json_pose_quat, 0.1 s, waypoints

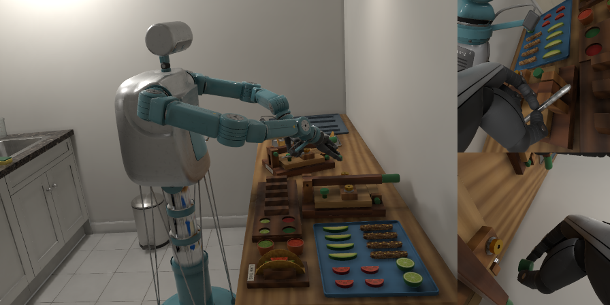R 668 -63 188, 70 -12 -70, 18 98 0, 6, tips 15 32 124, 16 61 125, 6 45 63. L 506 -14 180, 0 0 -100, -63 78 0, 0, tips 18 -36 107, 21 -53 108, 6 -45 63. Base. Camera 512 -1569 734, -16 94 -31, 98 13 -11
{"right": {"position": [0.668, -0.063, 0.188], "rotation": [0.383, 0.084, 0.919, -0.033], "gripper": 0.006, "thumb": [0.015, 0.032, 0.124], "index": [0.016, 0.061, 0.125], "middle": [0.006, 0.045, 0.063]}, "left": {"position": [0.506, -0.014, 0.180], "rotation": [0.000, 0.335, -0.942, 0.000], "gripper": 0.000, "thumb": [0.018, -0.036, 0.107], "index": [0.021, -0.053, 0.108], "middle": [0.006, -0.045, 0.063]}, "base": [0.000, 0.000, 0.000]}

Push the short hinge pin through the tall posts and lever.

{"right": {"position": [0.669, -0.062, 0.188], "rotation": [0.382, 0.090, 0.919, -0.036], "gripper": 0.000, "thumb": [0.016, 0.043, 0.121], "index": [0.018, 0.052, 0.122]}, "left": {"position": [0.505, -0.012, 0.179], "rotation": [0.000, 0.340, -0.941, 0.002], "thumb": [0.019, -0.041, 0.105], "index": [0.021, -0.047, 0.104], "middle": [0.006, -0.044, 0.064]}, "base": [-0.004, -0.008, -0.011]}
